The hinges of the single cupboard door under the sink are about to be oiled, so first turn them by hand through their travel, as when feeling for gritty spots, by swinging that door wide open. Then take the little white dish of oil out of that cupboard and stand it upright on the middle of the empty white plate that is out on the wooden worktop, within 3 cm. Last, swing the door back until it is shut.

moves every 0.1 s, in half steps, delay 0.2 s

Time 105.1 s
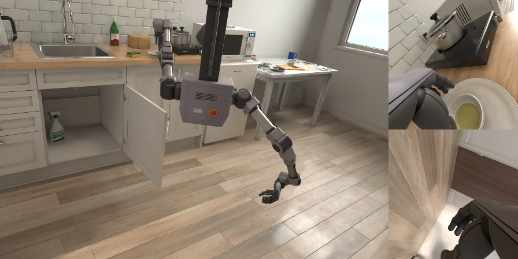C525 R635767593405528485517505402034t515522624i523571625m505572626r487572622l467572609e647678607 L446599822496599509490509401096t515512623i526394624m505394625r484394622l461401605e466602736

L498480464512454514500
L500490456517454510500
L503492451522456506500
L505498445528456500500
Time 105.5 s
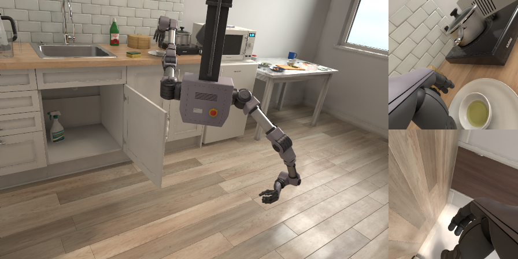C525 R635767593405528485517505402034t515522624i523571625m505572626r487572622l467572609e647678607 L445593815483597516519519404096t515512623i526394624m505394625r484394622l461401605e473614740

L505502436531456495500
L506508427533458491500
L505512420536458491500
L505516417537462489500
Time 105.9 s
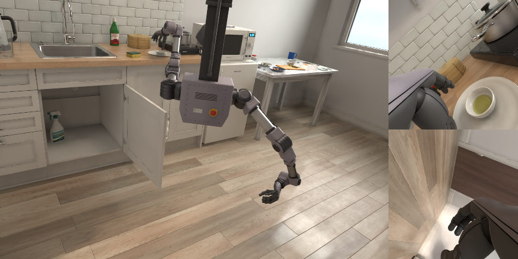C525 R635767593405528485517505402034t515522624i523571625m505572626r487572622l467572609e647678607 L446592802478592532549539422096t515512623i526394624m505394625r484394622l461401605e479631741

L502518418534468485500
L500520426530472485500
L500518442523478488500
L497512461514486492500
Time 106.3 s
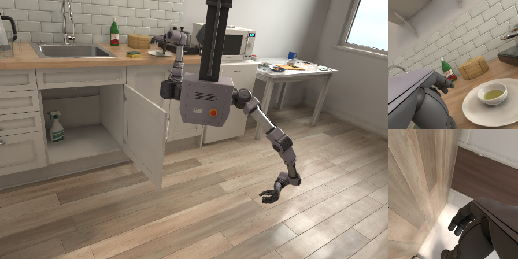C525 R635767593405528485517505402034t515522624i523571625m505572626r487572622l467572609e647678607 L447595786476583550570550449096t515512623i526394624m505394625r484394622l461401605e485646740

L498508476508492495500
hold
hold
hold
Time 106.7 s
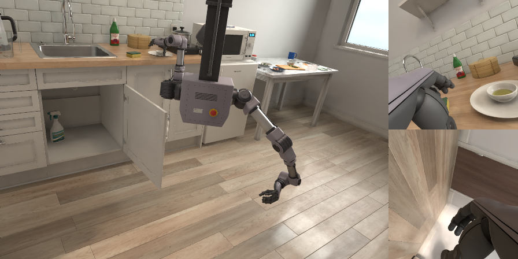C525 R635767593405528485517505402034t515522624i523571625m505572626r487572622l467572609e647678607 L446597780476580555575551458096t515512623i526394624m505394625r484394622l461401605e487649739

hold
B497498500
B488493501
B476487502
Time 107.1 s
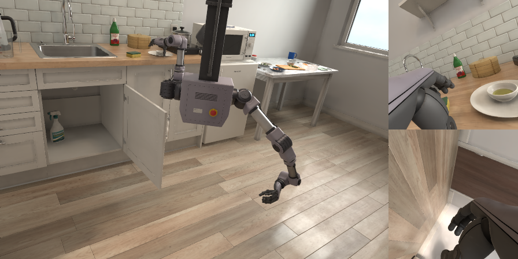C525 R635767593405528485517505402034t515522624i523571625m505572626r487572622l467572609e647678607 L446597780476580554575551458096t515512623i526394624m505394625r484394622l461401605e487649738

B465480503
B456475503
B449471504
B447470505
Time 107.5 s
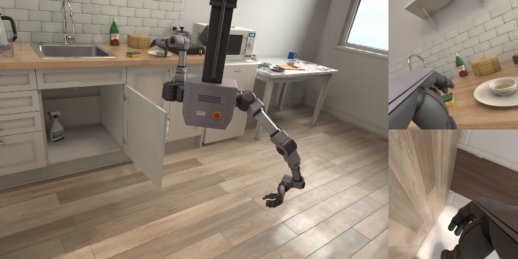C525 R642767580405528484518505402034t515522624i523571625m505572626r487572622l467572609e654678593 L452597765475580554575551458096t515512623i526394624m505394625r484394622l461401605e493649724

B446469505
B450471504
B454474503
B462479503
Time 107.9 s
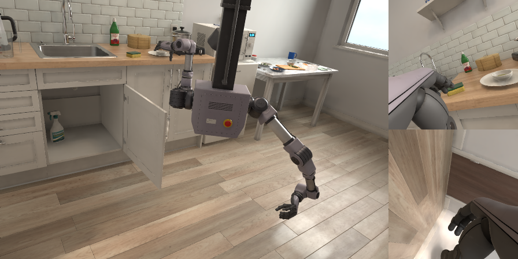C525 R656767557406528483519505402034t515522624i523571625m505572626r487572622l467572609e667678571 L463597740475581554576551459096t515512623i526394624m505394625r484394622l461401605e504649700

B472484502
B484491502
hold
hold
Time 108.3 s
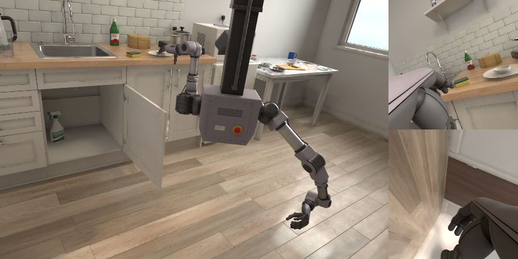C525 R664766543406528482520505402034t515522624i523571625m505572626r487572622l467572609e674678559 L469597725475581553576551460096t515512623i526394624m505394625r484394622l461401605e511649686

hold
hold
hold
hold
